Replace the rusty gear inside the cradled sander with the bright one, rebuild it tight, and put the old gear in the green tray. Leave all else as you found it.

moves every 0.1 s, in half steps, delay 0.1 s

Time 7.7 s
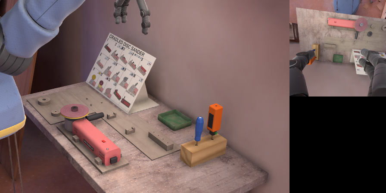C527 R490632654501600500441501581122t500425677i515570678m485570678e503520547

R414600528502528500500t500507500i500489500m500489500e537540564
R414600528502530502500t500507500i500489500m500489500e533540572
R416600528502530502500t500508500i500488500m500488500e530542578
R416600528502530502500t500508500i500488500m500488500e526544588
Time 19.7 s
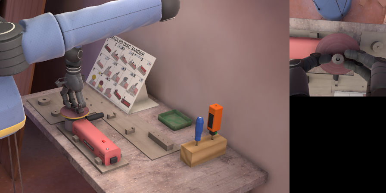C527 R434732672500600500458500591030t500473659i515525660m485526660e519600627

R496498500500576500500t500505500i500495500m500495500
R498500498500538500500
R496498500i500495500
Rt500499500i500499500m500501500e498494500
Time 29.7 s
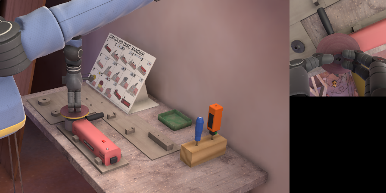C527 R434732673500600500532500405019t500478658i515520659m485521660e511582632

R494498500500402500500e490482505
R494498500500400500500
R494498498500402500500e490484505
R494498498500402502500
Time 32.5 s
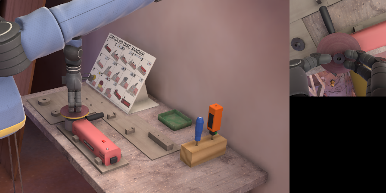C527 R434731673500600500501500400030t500473658i515526660m485526660e512585631

R498498500500598500500e513520489
R498498498500598500500
R498498498500596500500
R498500498500596498500e512522493
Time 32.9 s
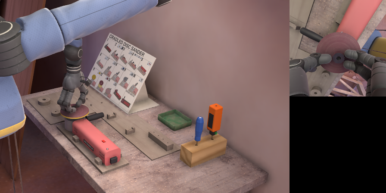C527 R434731673499600500435500424030t500473658i515526660m485526660e515589629

R498498500500598498500
R498498500500598500500e511518489
R498500498500596500500
R498498498500598498500
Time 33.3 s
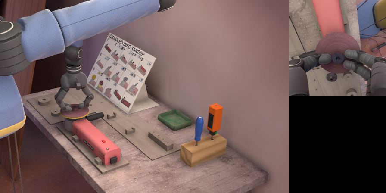C527 R434732673500600500401500486030t500473658i515526660m485526660e516593628

R496498498500598498500e511520491
R498498500500598500500
R496498498500596500500e507518491
R496498498500596500500
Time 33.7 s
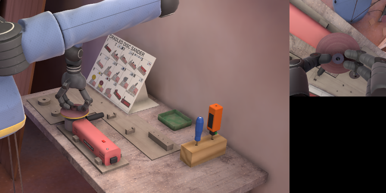C527 R434732673500600500416500555030t500473658i515526660m485526660e518597627

R496498498500598498500
R496498498500598498500e506520496
R496498500500596500500
R496498500500578500500t500505500i500495500m500495500
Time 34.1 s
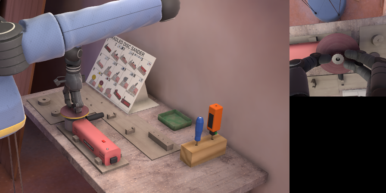C527 R434731673500600500473500596030t500473658i515526660m485526660e519601626

R496500498500542500500e506508494
R496498500500514500500i500495500m500495500
Rt500499500i500499500m500499500
Rt500506496i500496497m500495497
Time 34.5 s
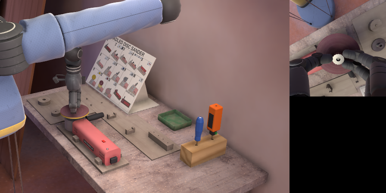C527 R434732672500600500492500600022t500476658i515520659m485521660e519601626

Rt500513493i500491495m500490495
Rt500516491i500488494m500488493
R498496500500482498500t500513493i500491496m500489495
R498496500500444500500t500514493i500490496m500487494
R498496502500414500500t500512494i500492497m500489495e496486500
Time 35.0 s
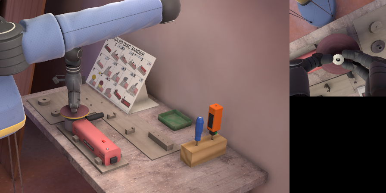C527 R434732672500600500474500597019t500478658i515518658m485521660e519601626

R500496502500402500500
R498498502500400500500t500511495i500493497m500490496e494482502
R498498504498402500500
R498498504498402498500t500510496i500494498m500491496
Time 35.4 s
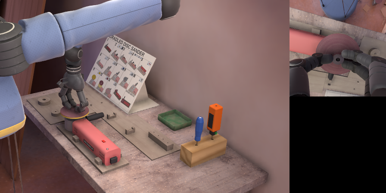C527 R434731672499600500417499556019t500477658i515518659m485521660e518597626

R498498504500402498500e492482507
R498498504500402500500t500509496m500492496
R496498504500400500500i500495498e492480505
R496498506500400500500t500508496
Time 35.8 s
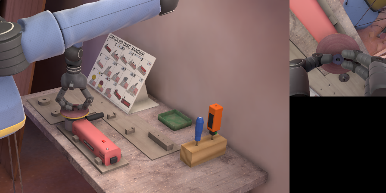C527 R434731672499600500401499487019t500477658i515518659m485521660e517593627

R496498506500402498500
R494498506500402500500e489480509
R494498504500402500500
R494498504500402500500
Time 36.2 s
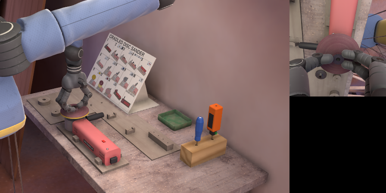C527 R434731673500600500434499425020t500477658i515519659m485521660e515589629

R492498505500402500500e489482509
R492498505500400500500e489478509
R492498505502400500500e492480505
R492498503502402500500e488484507
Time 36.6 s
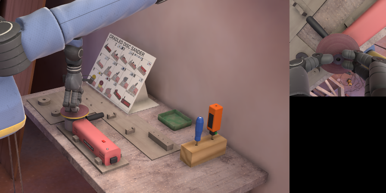C527 R434731673500600500500500400020t500478658i515519659m485521660e512584631

R492498501500402500500e490484507
R492498501500402500500e488484507
R492498501500400500500e492484505
R492498501500402502500e492484503
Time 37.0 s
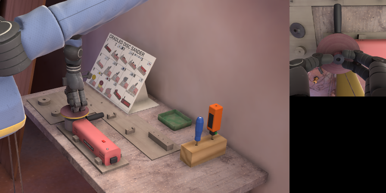C527 R434731673500600500566499425020t500478658i515519659m485521660e509580633

R492498499500402502500e492482503
R494498498500402502500e490482503
R494498498500400500500
R494498498500400500500
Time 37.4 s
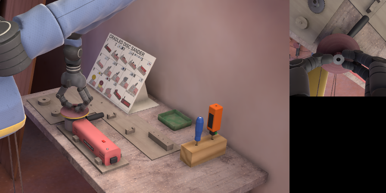C527 R434731673500600500599500487019t500478658i515519659m485521660e506575635

R496498498500402502500e492484501
R496498498500402502500
R496498498500402502500
R498498498500424500500t500504498i500497499m500495498e494484500
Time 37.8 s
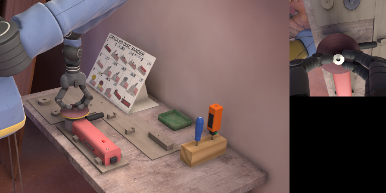C527 R433731673500600500587500549019t500478658i515519659m485521660e504572636

R498498498500464500500t500501500i500500501m500499500
Rt500499500i500502500m500502500
R498498500t500497500i500503500m500503500
R498498500498522500500t500496500i500504500m500504500
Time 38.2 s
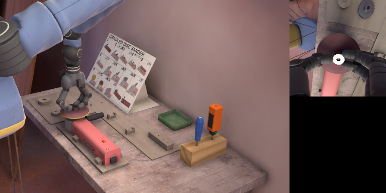C527 R433731673500600500573500569023t500476658i515521659m485523660e502570636

R496498500500560500500i500503500
R496498502500588500500i500503500
R496498502500598500500e517522491
R498498500500598498500
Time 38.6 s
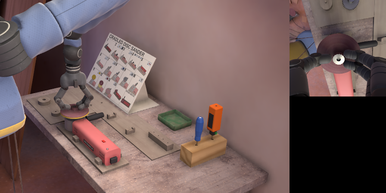C527 R433731673500600500598501520029t500473658i515524659m485526660e505574635

R496498500500596498500i500501501
R496498502500596500500e517522489
R498500502500598500500
R498498502500598498500
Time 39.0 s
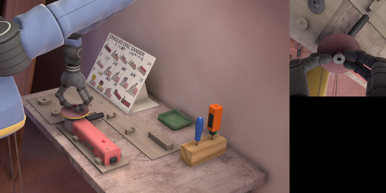C527 R433731673499600500587500451030t500473658i515525660m485526660e508578633

R498498502500598498500e514522493
R498498500500598498500
R498500500500598498500
R498498500500596500500e513522489
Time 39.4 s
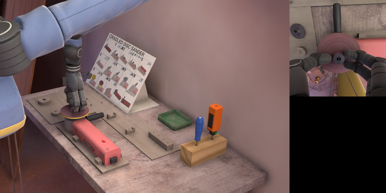C527 R434731673500600500532500405030t500473658i515525660m485526660e511583632

R498498500500596500500
R498498500500598498500
R498498500500598498500e513522491
R500498500500596498500
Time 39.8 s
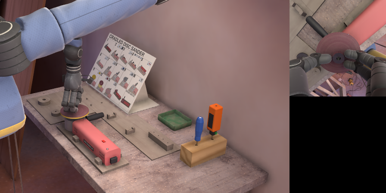C527 R434731673500600500462500407030t500473658i515525660m485526660e513587630

R498498498500596500500e511520489
R498500498500598500500
R498498500500598498500
R498498500500596498500e510520493
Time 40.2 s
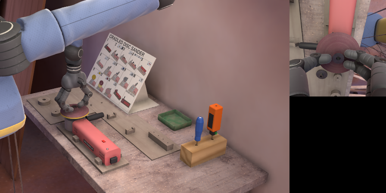C527 R434731673499600500415499447030t500473658i515525660m485526660e515590629

R498498498500596498500
R496498498500598500500e511520489
R496498498500598500500
R498498498500596498500e509518491
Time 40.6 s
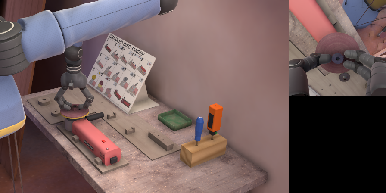C527 R434731673500600500403500525030t500473658i515525660m485526660e517595627

R496500498500596498500
R496498500500596498500e511520491
R496498500500598500500
R496498500500598500500e507516491
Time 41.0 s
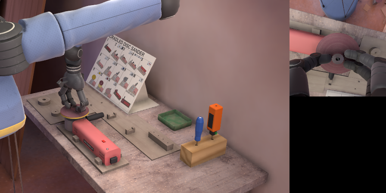C527 R434731673500600500443500582030t500473658i515525660m485526660e519599626

R496498498500598498500t500501501i500499500m500499500
R496498498500572498500i500495500m500494500
R496498498500534500500
Ri500495500m500494500
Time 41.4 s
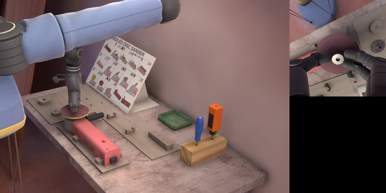C527 R434731672500600500491500600025t500474659i515522660m485522661e519602626

Rt500503499i500498499m500498499
Rt500509496i500494497m500494497
Rt500514493i500491495m500490494
Rt500509495i500494497m500493496
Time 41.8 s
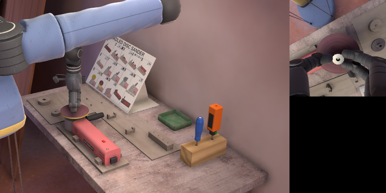C527 R434731672500600500491500600019t500477658i515518659m485520660e520602626

R498498500500476500500t500508497i500494498m500492497
R498498502500438500500m500493497e498486500
R498498502500410500500
R498498502500402500500
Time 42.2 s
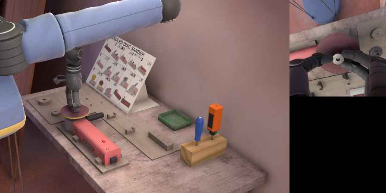C527 R434731672500600500454500589019t500477658i515518659m485519660e519599626

R498498502500402500500e494484502
R498498502500402500500
R498498502500402498500
R498498504500402498500t500507497i500495498m500494497e492482507
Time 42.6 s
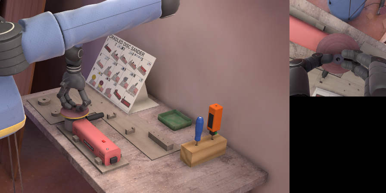C527 R434731672500600500407500537019t500477658i515518659m485519660e518596627

R498498504500402500500
R496498504500402500500t500506497e492480505
R496498504500402500500
R496498504500400498500m500495497
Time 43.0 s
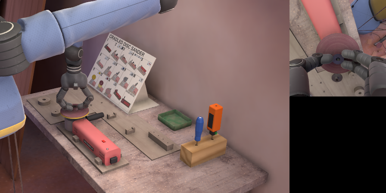C527 R434731673500600500406500467019t500477658i515518659m485519660e516592628

R496498504500400500500e492482505
R496498504500402500500i500495498
R494498504500402500500e490480507
R494498504500402500500
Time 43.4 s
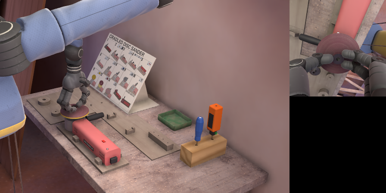C527 R434731673500600500452500412019t500477658i515519659m485520660e514587630

R494498504500402500500
R494498502500402500500e492480505
R494498502502402500500
R492498503502402500500m500493497e490478505
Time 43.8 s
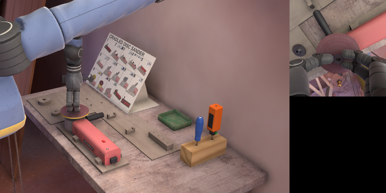C527 R434731673500600500522500402019t500478658i515519659m485520660e511583631

R494498500500402500500i500494497e490480505
R494498500500400500500i500493497
R494498500500402500500e494484502
R494498500500402502500
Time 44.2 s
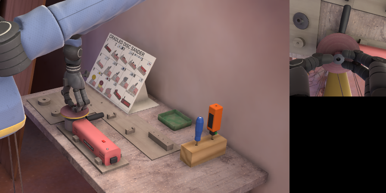C527 R434731673500600500581500441019t500478658i515519659m485520660e508579633

R494496500500402500500e490480505
R494496500500402500500
R496496498500402500500e488478503
R496496498500402502500
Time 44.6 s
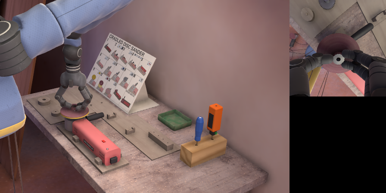C527 R434731673500600500600500510019t500478658i515519659m485520660e505574635

R496494498500404500500e488478503
R498494498500404500500
R498496498500430500500
R498498500500470500500
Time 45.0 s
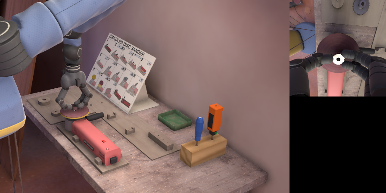C527 R433730673500600500574500567019t500478658i515519659m485520660e503570635

hold
Rt500504499i500495497m500494497
Rt500503500i500496498m500495498
hold
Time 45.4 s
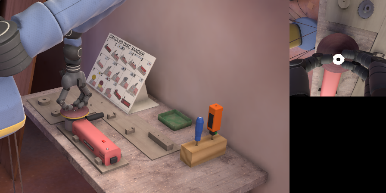C527 R434730673500600500572500569019t500478658i515519659m485520660e503570635

hold
R496498498
hold
hold
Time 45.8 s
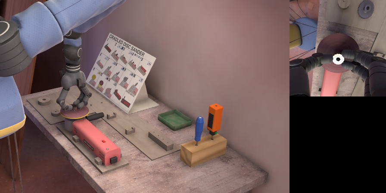C527 R433730673500600500572500569019t500477659i515519659m485520660e503570635

R496486500m500496498
R502472502500502500500
R527456506500508500500e511464463
R557450512498514500500e524460442
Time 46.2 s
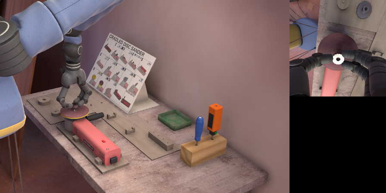C527 R436726673500600500574500567019t500477659i515519659m485520660e504566632

R592464522498520500500t500504498m500495497e539476429
R616486526500524500500t500505498e547498428
R628500529500528500500i500495497m500494497e547508432
R626510529500532498500
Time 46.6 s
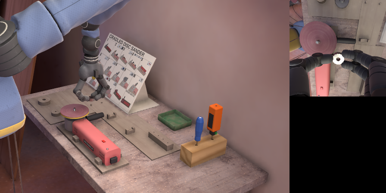C527 R455721678499600500583501556019t500477659i515519659m485520660e510562621

R610540526500532498500t500506498
R590572522500530498500
R561602514500526498500
R535616508502522498500
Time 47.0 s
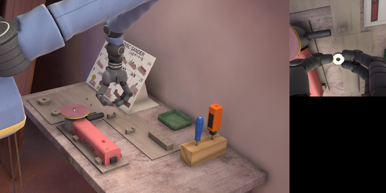C527 R479735684499600499594502534019t500478658i515519659m485520660e520576614

R512610503502516498500e527614512
R502588498502508496500e533618492
R496558496502504498500e527592484
R494534498t500504499i500496498m500495498e517562487
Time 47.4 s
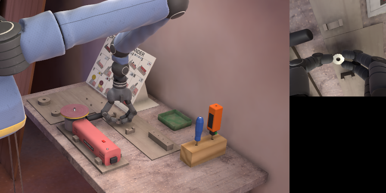C527 R482754684499600499596501527019t500478659i515519659m485520660e524593615

R492514501t500501499i500499499m500498499e506532498
Rt500499500i500501500m500501500e502514500
R496500500t500498500i500502500m500502500
Rt500497500i500503500m500504500
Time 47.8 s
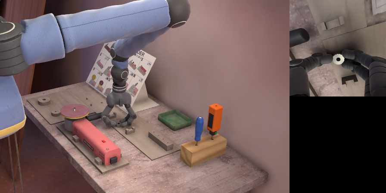C527 R482757684500600500596501526021t500476658i515520659m485521660e526601614

Rt500496500i500504500m500504500
Rm500504500
hold
Rm500503501
hold
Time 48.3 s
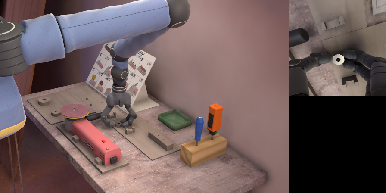C527 R481757684500600500596500526030t500472658i515524659m485525660e526601614

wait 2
R498480500t500493500i500509500m500511500
R498456500500498498500t500489506i500518512m500522512
R494422500500494498500t500482516i500524519m500525518
R486398499500490500500t500476516i500521514m500518513
